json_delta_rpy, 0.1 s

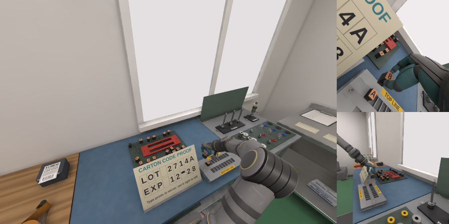R 393 -326 114, 6 -5 -100, 100 8 6, 9, tips 13 24 104, 14 53 105, 5 38 53. Base. Head -26 31. Camera 20 118 743, 77 -38 -52, -45 -90 0

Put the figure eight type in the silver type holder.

{"arm": {"position": {"x": -13.8, "y": -2.0, "z": -5.5}, "rotation": {"roll": -0.7, "pitch": -0.6, "yaw": -0.8}, "grip": 0.00}}
